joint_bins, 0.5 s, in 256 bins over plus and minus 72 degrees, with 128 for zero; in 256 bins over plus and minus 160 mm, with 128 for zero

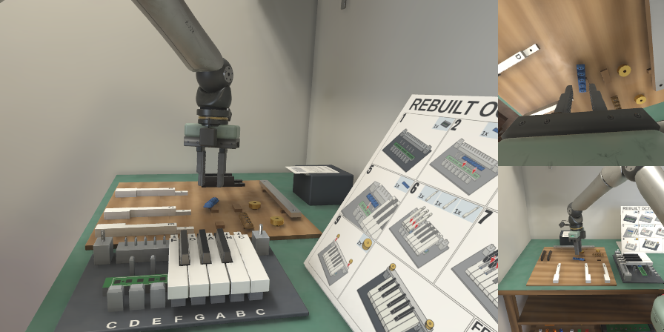R joints 53 40 5 88 -7 57 -24, 402 -435 69, -8 3 -100, -36 -93 0, 31. Torso joints 520. Base. Camera -345 -347 262, 95 -22 -21, -21 -98 4

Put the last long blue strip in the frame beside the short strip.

127 130 128 128 128 126 129 71 128 128 128 128
